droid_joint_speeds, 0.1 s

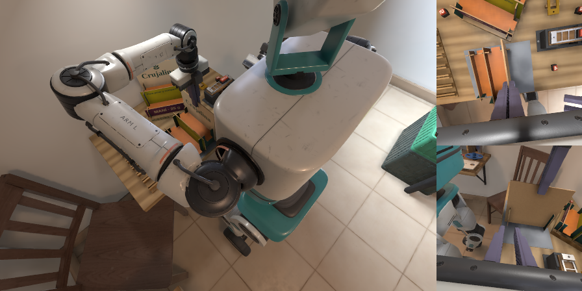R joints -8 61 -4 126 -73 67 -63, 316 -152 157, 2 82 -57, 100 -3 0, 22. L joints 104 12 -102 98 -77 80 -99, 404 -2 191, 0 0 -100, -3 -100 0, 2. Torso joints 366. Base. Camera -41 295 772, 37 -32 -87, -72 -70 -4

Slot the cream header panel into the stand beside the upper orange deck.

[0.00, 0.00, 0.00, 0.00, 0.00, 0.00, 0.00, 0.83, -0.05, -0.01, -0.04, 0.00, -0.06, -0.05, 0.01, 1.00, 0.000, 0.000, 0.000, 0.00]
